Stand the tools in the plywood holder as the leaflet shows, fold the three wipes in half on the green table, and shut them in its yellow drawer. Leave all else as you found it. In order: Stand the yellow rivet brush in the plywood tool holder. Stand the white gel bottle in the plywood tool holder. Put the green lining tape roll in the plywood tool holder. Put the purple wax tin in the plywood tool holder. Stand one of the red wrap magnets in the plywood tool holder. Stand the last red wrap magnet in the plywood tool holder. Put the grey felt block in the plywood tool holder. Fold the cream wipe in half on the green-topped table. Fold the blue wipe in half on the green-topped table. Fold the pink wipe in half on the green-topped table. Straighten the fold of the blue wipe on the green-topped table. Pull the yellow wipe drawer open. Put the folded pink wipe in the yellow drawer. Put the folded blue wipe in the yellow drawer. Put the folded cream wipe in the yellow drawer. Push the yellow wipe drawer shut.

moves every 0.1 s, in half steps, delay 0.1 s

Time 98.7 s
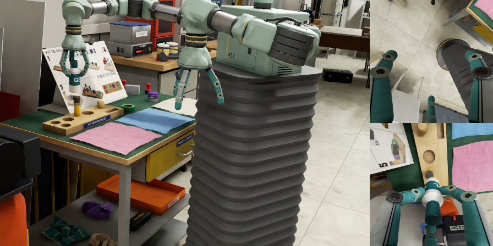C518 R397590673500600500539500408036t500477646i524513646m477513646e452525721 L510576552500600500445500584142t500582647i571459647m429459647e564529509

R485572467
R494578485
R501574497
R503564501
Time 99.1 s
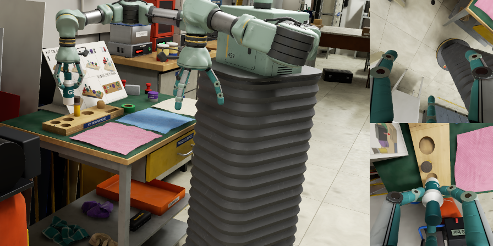C518 R393604667500600500539500408036t500476646i524513646m477513646e448532712 L510576552500600500445500584142t500582647i571459647m429459647e564529509

R504548500
R503534498
R503518498
hold
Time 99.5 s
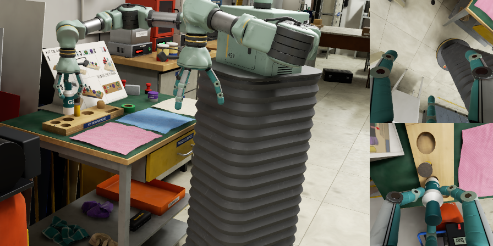C518 R393611667500600500539500408036t500476646i524513646m477513646e447536711 L510576552500600500445500584142t500582647i571459647m429459647e564529509

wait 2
R503496501
R503500501
R503504498
R503508498
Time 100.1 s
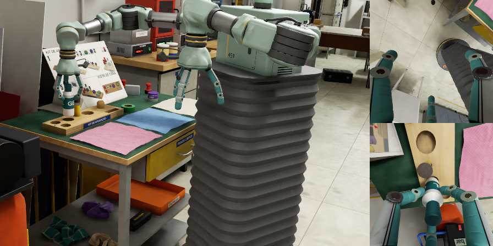C518 R393612667500600500539500408036t500476646i524513646m477513646e447537711 L510576552500600500445500584142t500582647i571459647m429459647e564529509

R503508498
R502508499
R503506498
R503508498
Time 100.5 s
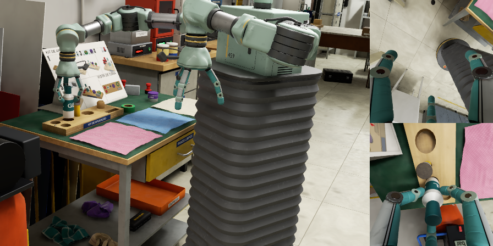C518 R393614667500600500539500408036t500476646i524513646m477513646e447538711 L510576552500600500445500584142t500582647i571459647m429459647e564529509

R504508500t501510497i486493495
R504508500
R503508501
R503508501
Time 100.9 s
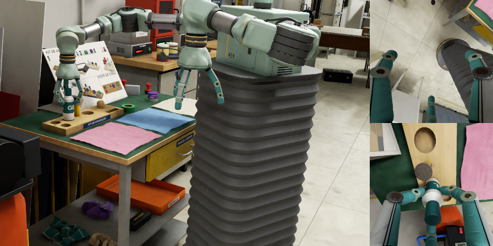C518 R393616667500600500539500408036t500476647i524514646m477513646e447539711 L510576552500600500445500584142t500582647i571459647m429459647e564529509

R503508501
R504508500
R504508500
R504508500
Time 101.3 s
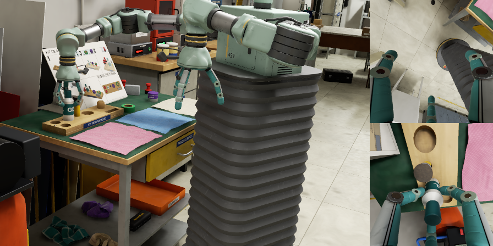C518 R393618667500600500539500408036t500476647i524514646m477513646e447540710 L510576552500600500445500584142t500582647i571459647m429459647e564529509

R503508501
R502506499
R502506499
hold
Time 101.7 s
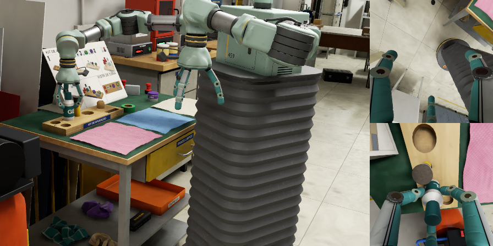C518 R393620667500600500539500408036t500477647i524514646m477513646e447541710 L510576552500600500445500584142t500582647i571459647m429459647e564529509

hold
R503496501
hold
Rt501510496i486492494m512493495
R504496500
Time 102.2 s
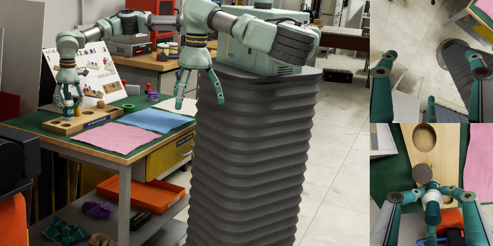C518 R393620667500600500539500408036t500477647i524514646m477513646e447541709 L510576552500600500445500584142t500582647i571459647m429459647e564529509

hold
hold
Rt500505498i493496497m506496498
Rt500501500i499500500m501500500
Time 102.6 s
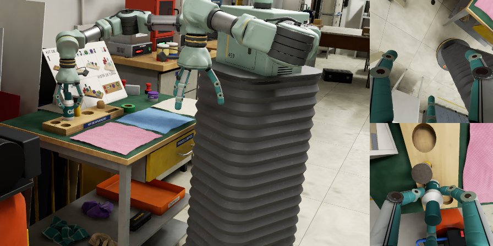C518 R393620667500600500539500408036t500477647i524514646m477513646e447541710 L510576552500600500445500584142t500582647i571459647m429459647e564529509

Rt500498500i501501500m499501500
Rt500497500i502501500m498501500
R504498502t500496500i503501500m497501500
Rt500490500i507504500m493504500
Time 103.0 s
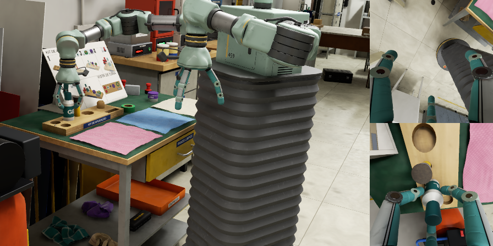C518 R393620667500600500539500408041t500474647i526515646m474515647e447541710 L510576552500600500445500584142t500582647i571459647m429459647e564529509

Rt500490500i508504500m493504500
Ri504502500m496503500
hold
hold
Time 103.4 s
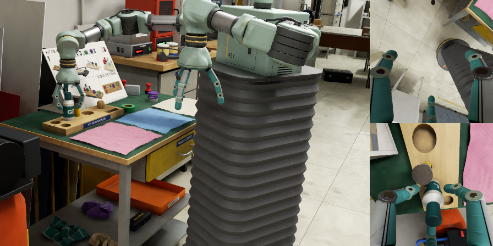C518 R393620667500600500539500408057t500463647i532518646m468519647e447541710 L510576552500600500445500584142t500582647i571459647m429459647e564529509

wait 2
R502486499t500492500i507504500m493504500
R502476499t500488500i510506500m489506500
R502460499t500489500
R504448500
R504432500
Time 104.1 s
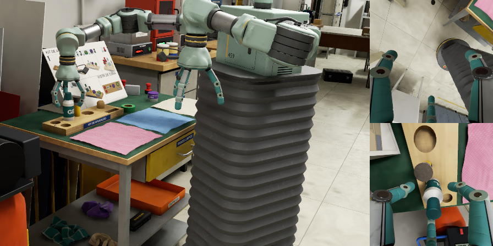C518 R393617667500600500539500408078t500452647i541523646m459524647e447540710 L510576552500600500445500584142t500582647i571459647m429459647e564529509

R505420501
R513414511
R526418524500498500500
R542442545500492500500
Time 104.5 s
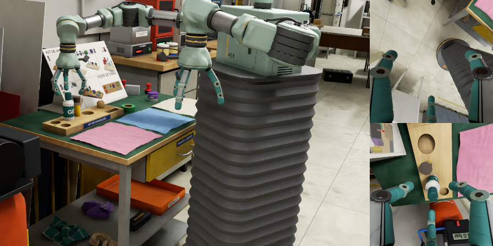C518 R394604668499600500539500408081t500451647i542524646m458524647e448534713 L510576552500600500445500584142t500582647i571459647m429459647e564529509

R557470562500484500500
R565492573502476499500
R567502577500472500500
R567506577500470500500
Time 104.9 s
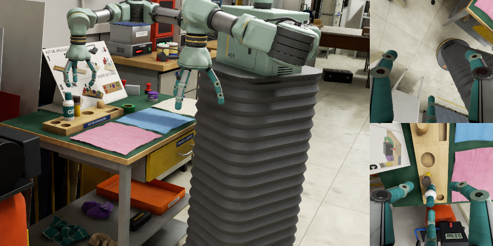C518 R403599678499600500547500412081t500451647i542524646m458524647e453530725 L510576552500600500445500584142t500582647i571459647m429459647e564529509

R567508577499470498500
R569508576502470499500
R569508576502470499500
R569510576502470499500
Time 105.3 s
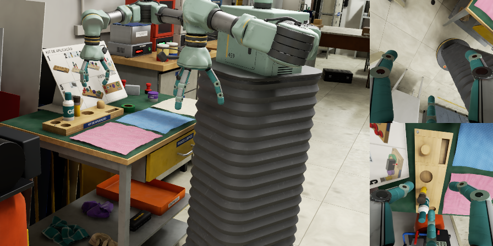C518 R413601691499600500562500422081t500451647i542524646m458524647e462532740 L510576552500600500445500584142t500582647i571459647m429459647e564529509

R567512577499472498500
R565518576499472498500
R562522575500470500500
R561530573500470500500
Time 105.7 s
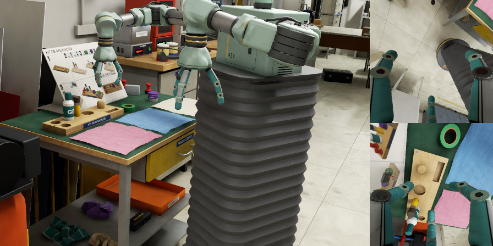C518 R425604705500600500576500435081t500451647i542524646m458524647e475536755 L510576552500600500445500584142t500582647i571459647m429459647e564529509

R559532574500470500500
R559536574502470499500
R557536575502472499500e571522542
R557538575500480500500
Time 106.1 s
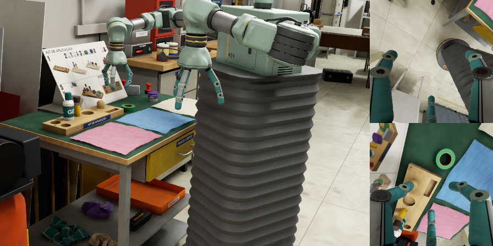C518 R434610716500600500585500447081t500451647i542524646m458524647e484539762 L510576552500600500445500584142t500582647i571459647m429459647e564529509

R555540572500488500500
R549552564
R542566552
R529576534
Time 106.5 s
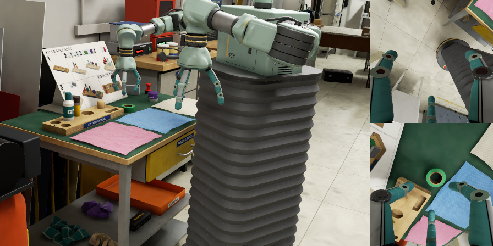C518 R442618728500600500589500454081t500451647i542524646m458524647e496542768 L510576552500600500445500584142t500582647i571459647m429459647e564529509

R517580518
R507572508
R504562502
R503548501
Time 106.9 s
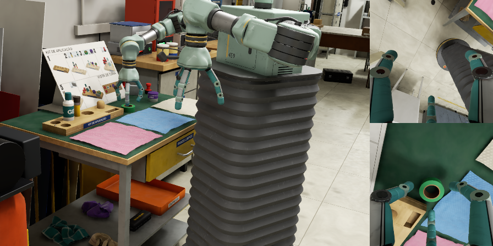C518 R444631731500600500589500454081t500451647i542524646m458524647e497543769 L510577552500600500445500584142t500582647i571459647m429459647e564529509

R503534501
R504520500
hold
R502500499
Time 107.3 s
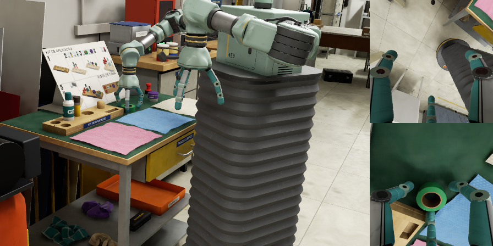C518 R445637732500600500588500453081t500451647i542524646m458524647e494543767 L510576552500600500445500584142t500582647i571459647m429459647e564529509

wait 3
Rt500504500i496498500m504498500
Rt500505500
Rt500505500i496498500m504497500
Rt500505500i496498500m504497500
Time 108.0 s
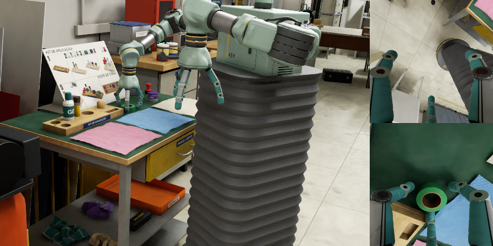C518 R444637732500600500589500453074t500455647i539523646m460523647e494543767 L510576552500600500445500584142t500582647i571459647m429459647e564529509

Rt500505500i496497500m504497500
Rt500505500i496497500m505498500
Rt500505500i496497500m505498500
Rt500506500i496498500m505498500
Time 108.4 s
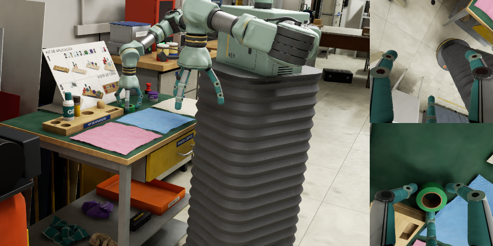C518 R444637732500600500589500453064t500461647i535520646m465520647e494543767 L510576552500600500445500584142t500582647i571459647m429459647e564529509

Rt500506500i496498500m505497500
Rt500506500i496498500m505497500
Rt500501500i496498500m500499500
Rt500504499i495497499m505497499
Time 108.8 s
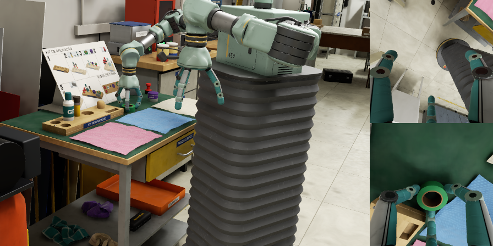C518 R444637732500600500588500453056t500465647i532518647m468519647e494543767 L510576552500600500445500584142t500582647i571459647m429459647e564529509

Rt500509497i490494497m511493496
Rt500513495i486492495m516491494
Rt500512496
Rm514492495
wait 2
R502488499
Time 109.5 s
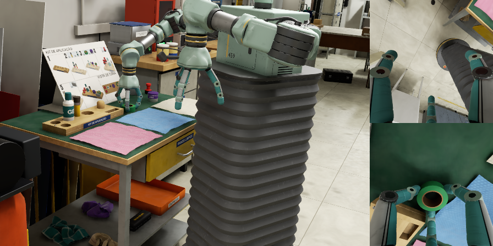C518 R444637732500600500588500453053t500467646i531518646m470518646e494543767 L510576552500600500445500584142t500582647i571459647m429459647e564529509

R502478499
R503466498500498500500
R503456498
R503444498500496500500
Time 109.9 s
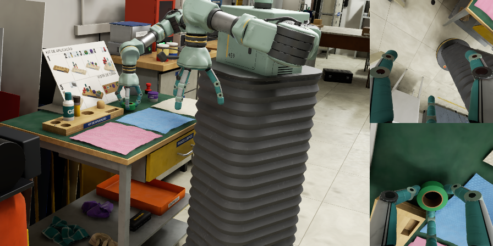C518 R444634731500600500589500454053t500467646i531518646m470518646e495543768 L510576552500600500445500584142t500582647i571459647m429459647e564529509

R501432497500496500500
R491426492500496500500
R478426485500496500500
R462440474500496500500
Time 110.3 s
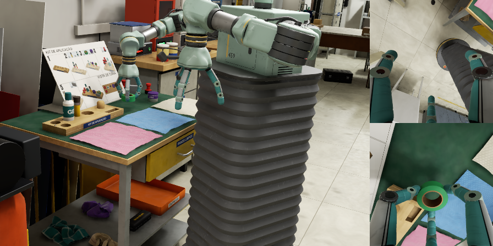C518 R444624731500600500590500456053t500467646i531518646m470518646e498542769 L510576552500600500445500584142t500582647i571459647m429459647e564529509

R447456464500494500500
R438472457
R432482454500496500500
R434488453500496500500
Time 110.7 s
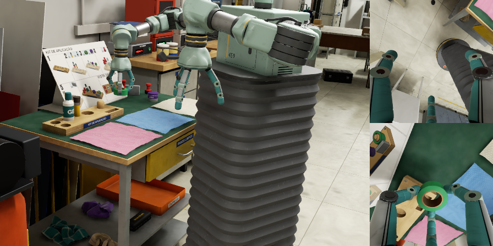C518 R435617725500600500591500458053t500467646i531518646m470518646e491540766 L510576552500600500445500584142t500582647i571459647m429459647e564529509

R434490453
R436494454501494502500
R439498459
R451508466499496503500i486491495m514493496
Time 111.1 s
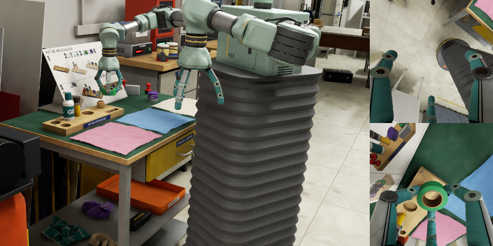C518 R423616717500600500592500461053t500467646i531518646m470518646e480538758 L510576552500600500445500584142t500582647i571459647m429459647e564529509

R464516474498498501500
R479522484498498501500
R493522492
hold
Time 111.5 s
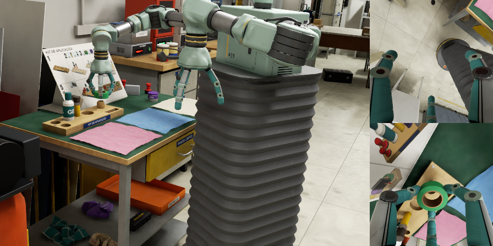C518 R417619713500600500593500462053t500467646i531518646m470518646e473538752 L510577552500600500445500584142t500582647i571459647m429459647e564529509

hold
R503498501
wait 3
R502498499
R502502499
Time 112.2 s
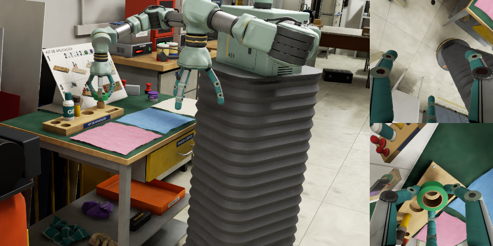C518 R417621713500600499593500462053t500467646i531518646m470518646e472538752 L510576552500600500445500584142t500582647i571459647m429459647e564529509

R503506498
R503508498
R502510499
R502510499
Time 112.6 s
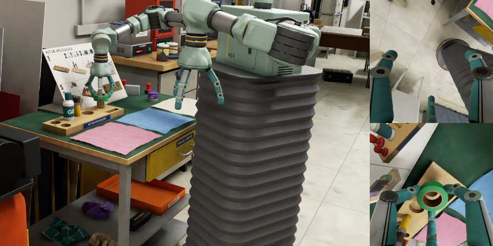C518 R417622713500600499593500462053t500467646i531518646m470518646e471539751 L510576552500600500445500584142t500582647i571459647m429459647e564529509

R503510501
R504510500
R504508500
R502508499
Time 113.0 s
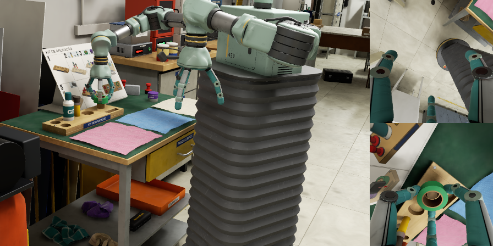C518 R416625713500600499593500462053t500467646i531518646m470518646e471539751 L510576552500600500445500584142t500582647i571459647m429459647e564529509

R502508499
R502510499
R504510500
R503510501
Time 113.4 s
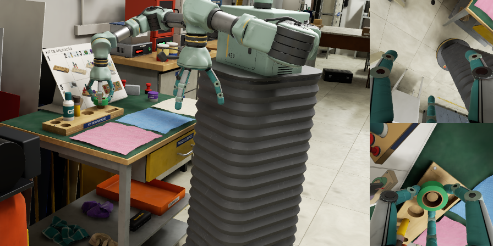C518 R416627713500600499593500462053t500467646i531518646m470518646e470540750 L510576552500600500445500584142t500582647i571459647m429459647e564529509

R503508501
R503508501t500510497i485492495
R503510501
R503510501
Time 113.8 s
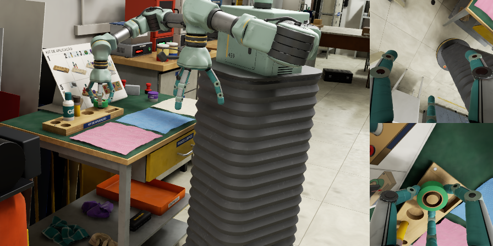C518 R416629713500600499593500462053t500467646i531518646m470518646e470540750 L510576552500600500445500584142t500582647i571459647m429459647e564529509

R503510501
R504510500
hold
R503496501
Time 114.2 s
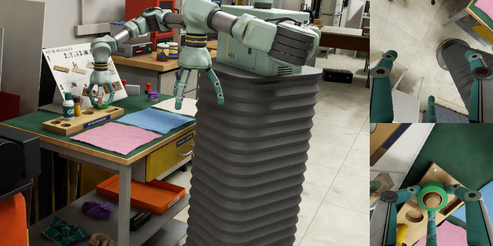C518 R416631713500600499593500462053t500467646i531518646m470518646e469541749 L510576552500600500445500584142t500582647i571459647m429459647e564529509

hold
R502496499
hold
hold
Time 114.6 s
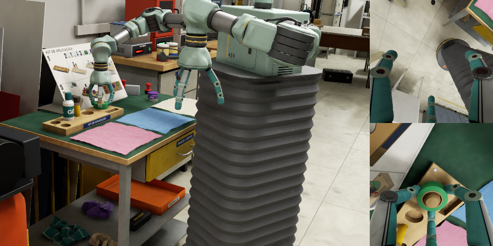C518 R416631713500600500593500462053t500467646i530518646m469518646e469541749 L510577552500600500445500584142t500582647i571459647m429459647e564529509

hold
Rt500509498i488493496m512494497
Rt500504499i495497499m505497499
Rt500499500i501500500m499500500
Rt500498500i501501500m498501500
Rt500497500i502501500m497502500
Rt500496500i503502500m497502500
Rt500491500i507504500m493504500
Ri506503500m495503500
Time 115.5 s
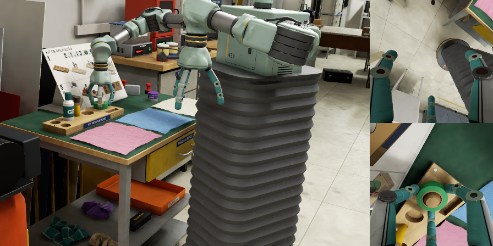C518 R416631713500600499593500462060t500463646i533519646m466519647e469541749 L510576552500600500445500584142t500582647i571459647m429459647e564529509

hold
hold
Rt500499500
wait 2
R503486501t500498500i502501500m498501500
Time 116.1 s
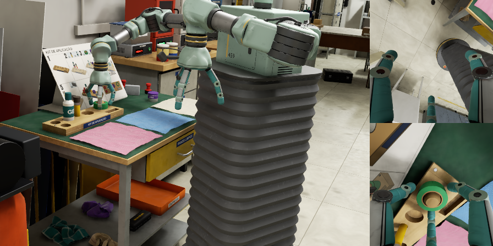C518 R416631713500600499593500462073t500455646i539522646m462522647e469541749 L510576552500600500445500584142t500582647i571459647m429459647e564529509

R503476501
R504460500t500498500
R505446501
R513434511
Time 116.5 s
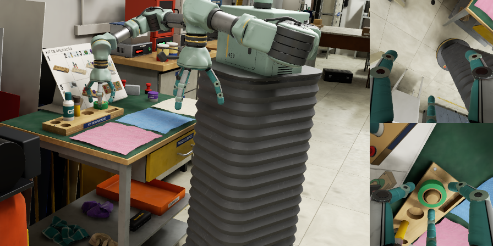C518 R417626713500600499593500462077t500453646i540523646m460523647e471540751 L510576552500600500445500584142t500582647i571459647m429459647e564529509

R520430523
R538444545502498499500
R552462562
R565482576
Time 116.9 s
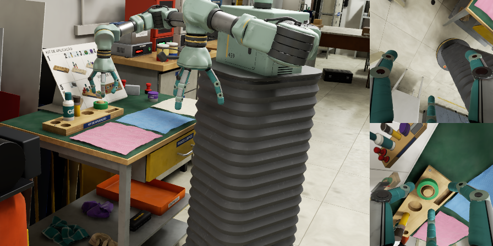C518 R420617718500600500593500463077t500453646i540523646m460523647e476538755 L510576552500600500445500584142t500582647i571459647m429459647e564529509

R568492581500496500500
R569496583
R569498583500496500500e581508544
R568498581500496500500
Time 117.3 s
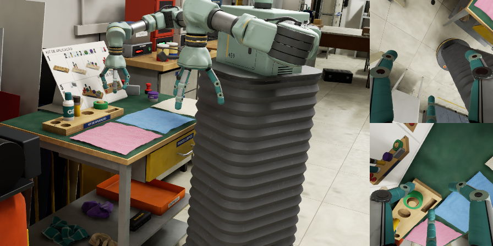C518 R431616731500600500593500464077t500453646i540523646m460523647e489538764 L510576552500600500445500584142t500582647i571459647m429459647e564529509

R568498581500496500500
R569498580500494500500
R568498581
R569498583502496499500e578498524
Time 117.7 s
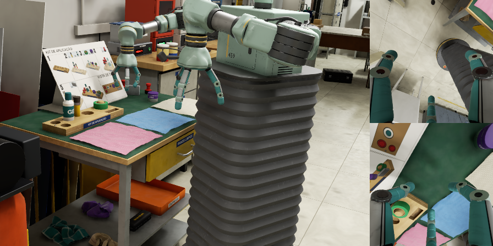C518 R443616747499600500595500467077t500453646i540523646m460523647e507539773 L510576552500600500445500584142t500582647i571459647m429459647e564529509

R568498581502496499500e576498521
R568498581502496499500e577496518
R568498581500494500500e572494514
R569498583e576492512
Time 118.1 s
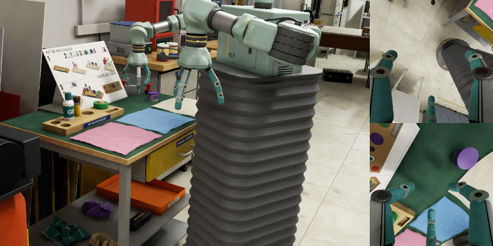C518 R453616759500600500595500469077t500453646i540523646m460523647e517539775 L510576552500600500445500584142t500582647i571459647m429459647e564529509

R569498583e569490508
R568506581e563492505
R563516577e552500502
R552536562e538514501 Le498498501
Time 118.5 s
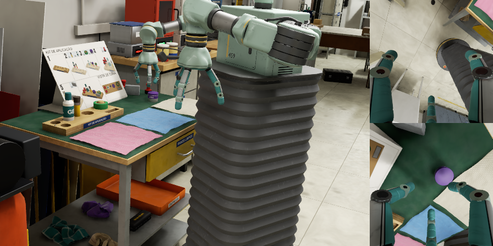C518 R463617773500600500596500471077t500453646i540523646m460523647e530537777 L510576552500600500445500584142t500582647i571459647m429459647e564529509

R537556544e521526500
R520564523e502532499
R509562508e492536498
R503548501
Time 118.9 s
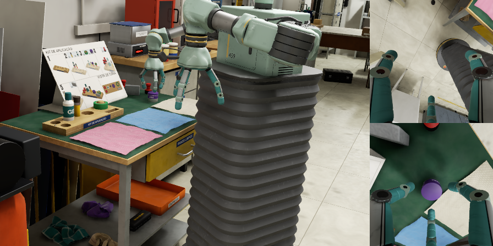C518 R469626780500600500596500471077t500453646i540523646m460523647e535540777 L510576552500600500445500584142t500582647i571459647m429459647e564529509

R503536498
R504522500
hold
R503500501
